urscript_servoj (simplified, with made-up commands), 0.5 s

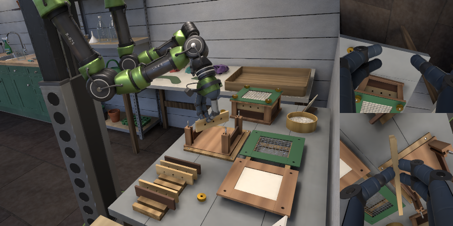R joints -14 14 98 -28 -92 -131, 559 -146 190, -10 6 -99, -74 66 11, 1, tips 0 -9 144, 12 9 146, -12 9 146. L joints 19 -4 121 -37 -97 -125, 405 398 204, 0 0 -100, 8 100 0, 41, tips 0 30 145, 12 -29 146, -12 -29 146. Torso joints 788. Base. Camera 715 -913 565, -32 86 -40, 95 31 -10
right: servoj([-0.2366, 0.2426, 1.7187, -0.4806, -1.6051, -2.2898])
right: rq_move(252)
right: set_thumb([0.000, -0.009, 0.144])
right: set_index([0.012, 0.009, 0.146])
right: set_middle([-0.012, 0.009, 0.146])
left: servoj([0.3251, -0.0654, 2.1148, -0.6380, -1.7005, -2.1730])
left: rq_move(172)
left: set_thumb([0.000, 0.030, 0.145])
left: set_index([0.012, -0.029, 0.146])
left: set_middle([-0.012, -0.029, 0.146])
set_torso([0.788])
set_base([0.000, 0.000, 0.0000])

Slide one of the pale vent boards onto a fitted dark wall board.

right: servoj([-0.3734, 0.4593, 1.4300, -0.3478, -1.4323, -2.5119])
right: rq_move(255)
right: set_thumb([0.000, 0.018, 0.127])
right: set_index([0.012, -0.013, 0.134])
right: set_middle([-0.012, -0.014, 0.134])
left: servoj([0.3257, -0.0666, 2.1169, -0.6372, -1.7008, -2.1734])
set_base([0.000, 0.000, -0.0003])
